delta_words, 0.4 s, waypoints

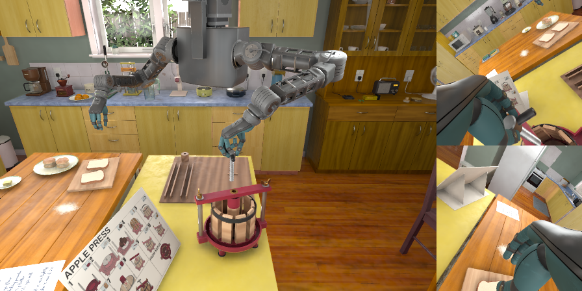R -573 490 1240, 1 100 -1, -15 -1 -99, 36, tips 15 22 124, 24 72 126, 6 72 125, -10 40 66. L 49 443 855, 0 100 0, 100 0 9, 16, tips 15 -30 124, 24 -61 125, 6 -62 125, -10 -43 56. Base. Camera 1692, 0 44 90, 100 0 0

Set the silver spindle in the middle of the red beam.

R right 0 open 1t500500500i500500500m500500500r500500500 L right 7 down 18 near 17 ccw 1 close 15t504468486i496519492m499517492r500500500 B500500500
